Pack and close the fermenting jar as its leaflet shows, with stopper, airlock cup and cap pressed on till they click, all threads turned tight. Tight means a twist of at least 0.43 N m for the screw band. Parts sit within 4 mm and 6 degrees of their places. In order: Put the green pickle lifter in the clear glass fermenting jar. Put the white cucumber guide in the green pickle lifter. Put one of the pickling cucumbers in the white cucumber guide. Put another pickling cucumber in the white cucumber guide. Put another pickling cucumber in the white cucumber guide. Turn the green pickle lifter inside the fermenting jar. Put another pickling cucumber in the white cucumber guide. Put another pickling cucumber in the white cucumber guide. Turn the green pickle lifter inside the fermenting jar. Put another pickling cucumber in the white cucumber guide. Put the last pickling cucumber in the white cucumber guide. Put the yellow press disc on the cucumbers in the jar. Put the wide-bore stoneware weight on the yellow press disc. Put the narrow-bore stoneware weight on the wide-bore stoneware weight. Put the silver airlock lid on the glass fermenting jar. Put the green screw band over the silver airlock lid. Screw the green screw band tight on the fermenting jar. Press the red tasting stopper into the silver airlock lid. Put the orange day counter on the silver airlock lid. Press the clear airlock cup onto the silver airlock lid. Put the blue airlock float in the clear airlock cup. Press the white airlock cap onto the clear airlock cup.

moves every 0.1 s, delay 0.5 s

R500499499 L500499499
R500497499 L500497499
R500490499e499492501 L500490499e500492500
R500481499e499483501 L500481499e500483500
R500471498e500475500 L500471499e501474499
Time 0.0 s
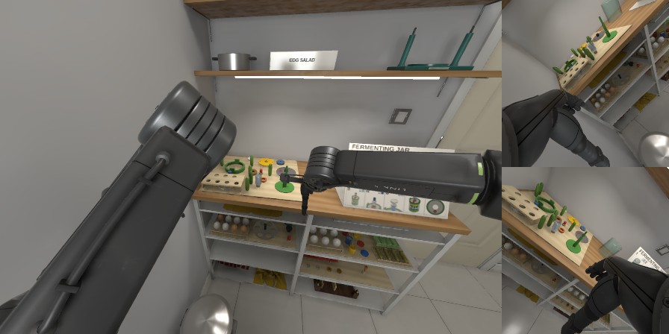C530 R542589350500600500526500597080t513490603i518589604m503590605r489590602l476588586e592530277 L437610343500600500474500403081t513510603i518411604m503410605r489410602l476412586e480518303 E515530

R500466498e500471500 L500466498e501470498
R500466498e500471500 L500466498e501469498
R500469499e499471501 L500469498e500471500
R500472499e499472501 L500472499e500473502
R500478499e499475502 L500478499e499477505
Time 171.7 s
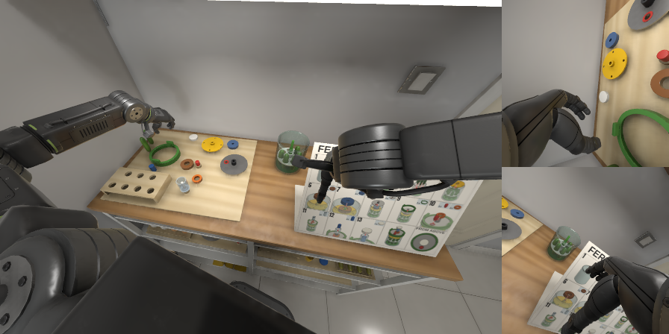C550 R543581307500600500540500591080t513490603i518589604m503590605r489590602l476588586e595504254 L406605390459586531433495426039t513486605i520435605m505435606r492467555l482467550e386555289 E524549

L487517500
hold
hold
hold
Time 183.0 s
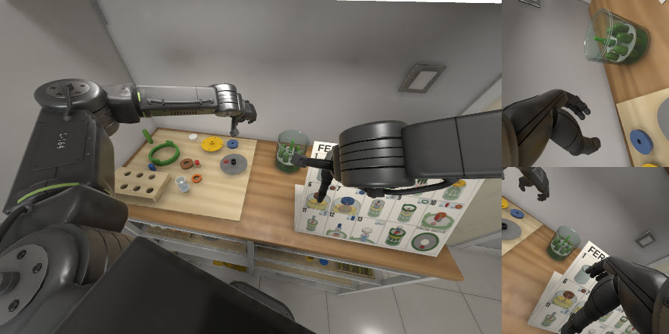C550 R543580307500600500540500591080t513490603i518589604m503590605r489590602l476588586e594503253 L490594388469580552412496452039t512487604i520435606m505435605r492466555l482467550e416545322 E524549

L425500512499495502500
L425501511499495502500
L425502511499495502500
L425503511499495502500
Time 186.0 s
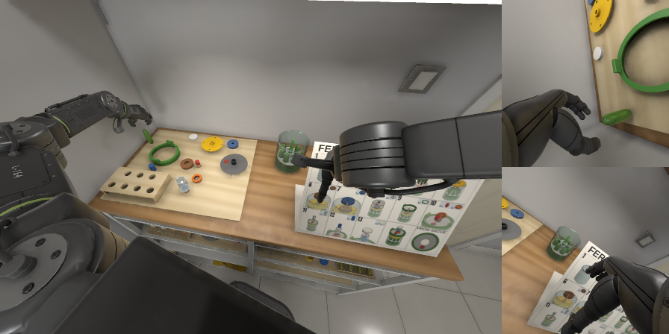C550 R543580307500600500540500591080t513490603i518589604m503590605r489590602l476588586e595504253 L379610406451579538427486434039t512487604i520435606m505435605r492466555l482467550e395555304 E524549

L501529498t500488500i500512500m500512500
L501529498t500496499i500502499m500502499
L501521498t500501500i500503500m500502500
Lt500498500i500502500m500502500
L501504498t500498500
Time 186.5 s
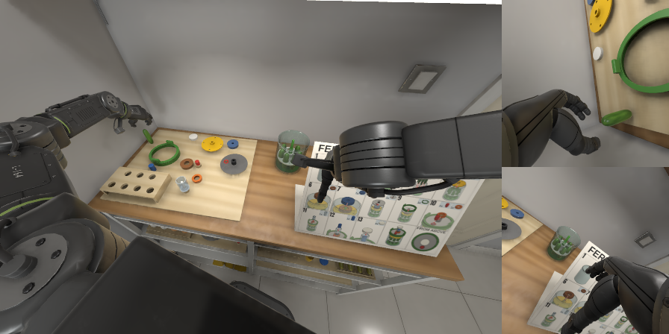C550 R543580307500600500540500591080t513490603i518589604m503590605r489590602l476588586e595504253 L379612406451579538427486434031t512483604i520440606m505439606r492466555l482467550e396556305 E524549

Lt500496501
Lt500498499i499503499m500502499
Lt501495499i499504499m500503499r500500498l500500498
hold
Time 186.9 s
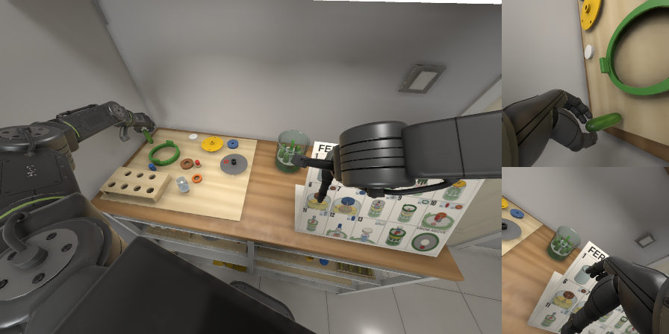C550 R543580307500600500540500591080t513490603i518589604m503590605r489590602l476588586e595504253 L379620406451579538427486434020t512478604i520445606m505445605r492466555l482467550e397558306 E524549

Lt501494499i500504499m500503499r500500497l500500498
L501496498l500500498
L501485498r500500498l500500498
L502472498r500500498
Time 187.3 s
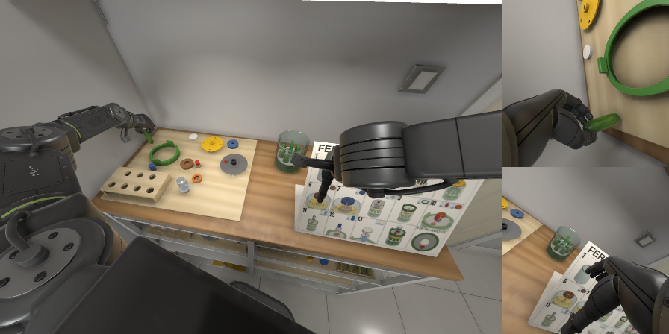C550 R543580307500600500540500591080t513490603i518589604m503590605r489590602l476588586e595504253 L379620406451579538427486434016t512476604i520447605m505447605r492466555l482467550e397559306 E524549

L510458497500502500500
L520452495500504500500r500499498l500499499
L538457492500509499500
L553468489500513499500
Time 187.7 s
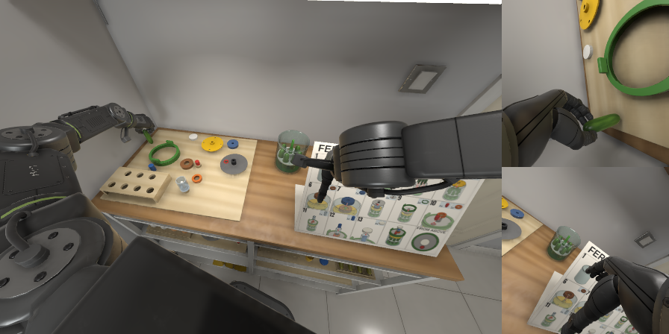C550 R543580307500600500540500591080t513490603i518589604m503590605r489590602l476588586e595504253 L379620406451579538427486434015t513475604i520448605m505448605r492466552l482467547e397559306 E524549

L565478488500517499500
L571483487500518500500
L574485487500519500500
L575486486500519499500
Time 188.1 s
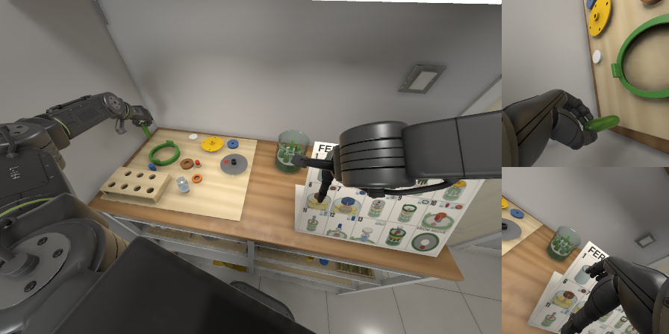C550 R543580307500600500540500591080t513490603i518589604m503590605r489590602l476588586e595504253 L384607405453579539424486436014t513475604i520449605m505448605r492466550l482466546e394554302 E524549

L575486486500519499500
L575487486500519499500
Re499500501 L575487486500520499500e509494512
L575488486499520499500
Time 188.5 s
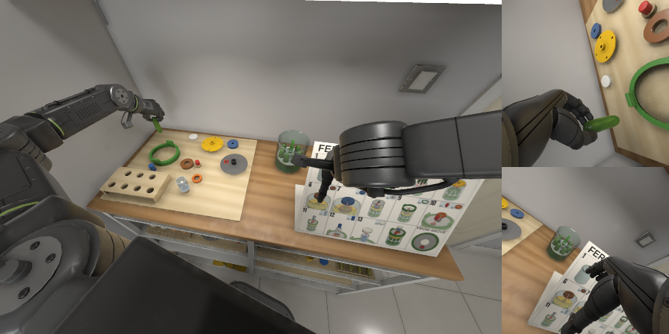C550 R543580307500600500540500591080t513490603i518589604m503590605r489590602l476588586e595504253 L404601402460579547414486451014t513475604i520449605m505448605r492466550l482466546e391553299 E524549

L575488487499520499500
L575489487499519499500
L575489487500519499500
L574489486500519499500
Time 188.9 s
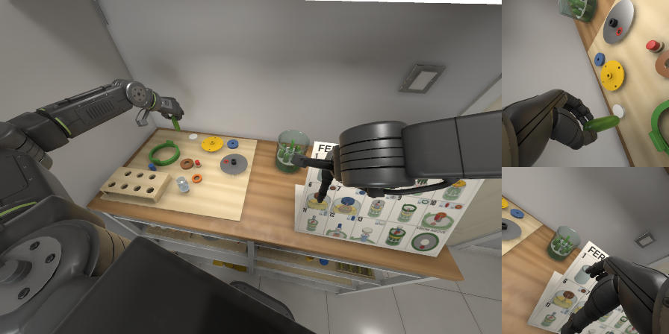C550 R543580307500600500540500591080t513490603i518589604m503590605r489590602l476588586e595504253 L424598399469579553407486466014t513475604i520449605m505448605r492466550l482466546e392553300 E524549

L574489486500519499500e525493525
L574488487499519499500e528493526
L574488487500519499500e532490527
L574488487500519499500
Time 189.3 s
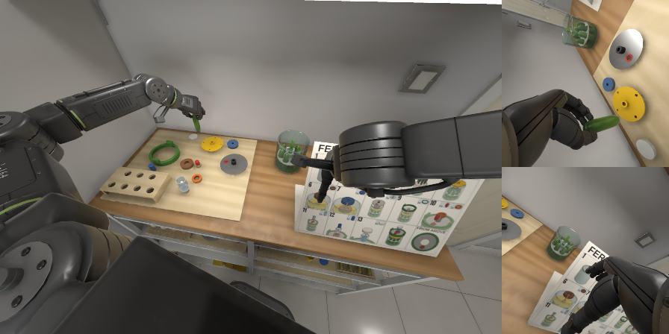C550 R543580307500600500540500591080t513490603i518589604m503590605r489590602l476588586e594503253 L450594396482579558402487488014t513475604i520449605m505448605r492466550l482466546e397551306 E524549

L574487487500519499500
L573486487500519499500
L573485487499519499500
L573485487499519499500
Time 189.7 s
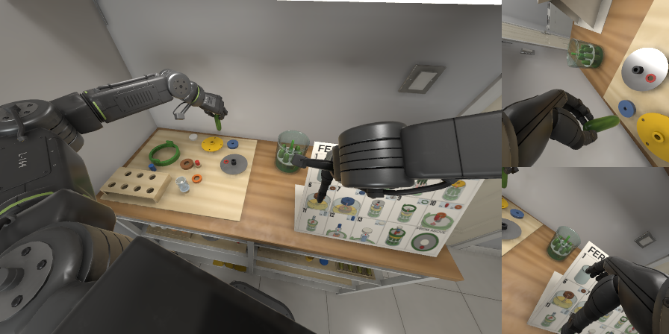C550 R543581307500600500540500591080t513490603i518589604m503590605r489590602l476588586e594503253 L470591393493580560401487506014t513475604i520449605m505448605r492466550l482466546e402550312 E524549

L573484487500519499500e552495524
L573484487500519499500e554496521
L573483487500519499500e559495519
L573483488500518499500t499494498l500500499e563497516
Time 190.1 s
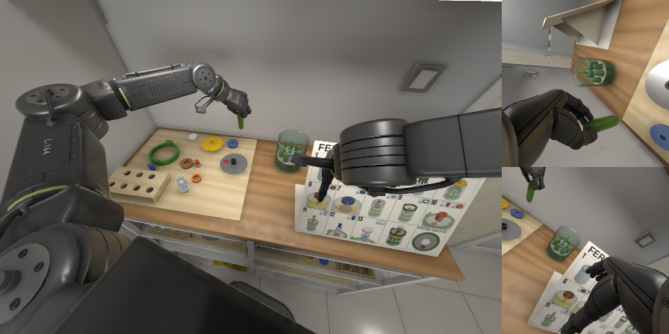C550 R543580307500600500540500591080t513490603i518589604m503590605r489590602l476588586e594503253 L496586389507580560405488528014t513475604i520449605m505448605r492466550l482466546e416546322 E524549

L571486488500518500500e565500512
L566491489500517500500e563502507
L549504490500513500500
L531514493
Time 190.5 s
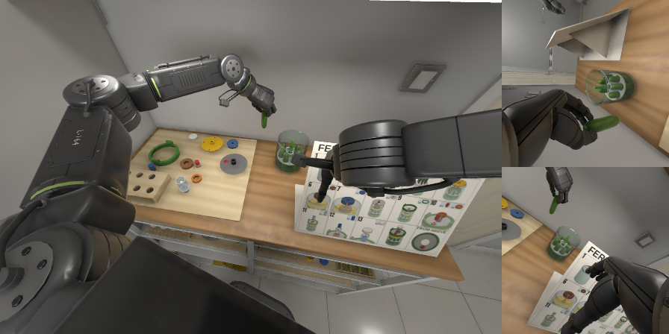C550 R543580307500600500540500591080t513490603i518589604m503590605r489590602l476588586e594503253 L518582386520580556412489546014t513475604i520449605m505448605r492466550l482466546e432545329 E524549

L514515496501503499500
L505510497501501499500
Lt501495499i499502500
hold
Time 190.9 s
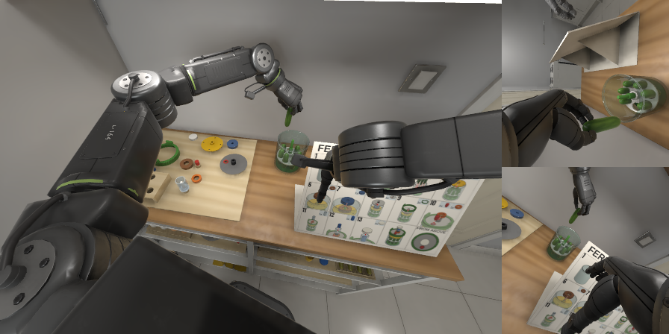C550 R543580307500600500540500591080t513490603i518589604m503590605r489590602l476588586e594503253 L539580383529581551422489562014t512475604i520449605m505448605r492465550l482466545e451545332 E524549

hold
hold
hold
L499499499
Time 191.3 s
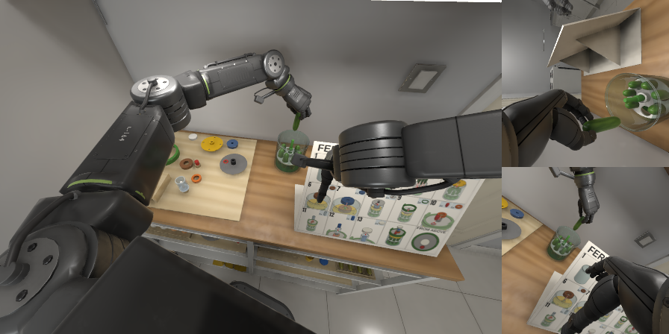C550 R543580307500600500540500591080t513490603i518589604m503590605r489590602l476588586e594503253 L543583382531580551424489564014t512475604i520449605m505448605r492465550l482466545e454547332 E524549

L498500499
L497500499
hold
L499499499
hold
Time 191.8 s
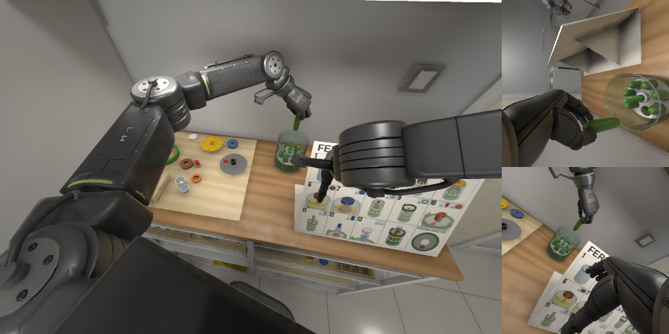C550 R543580307500600500540500591080t513490603i518589604m503590605r489590602l476588586e594503253 L543584382531580551424489564014t512475604i520448606m505448605r492465550l482466545e454547332 E524549

hold
hold
L500503498497499501500
L500508498494497502500
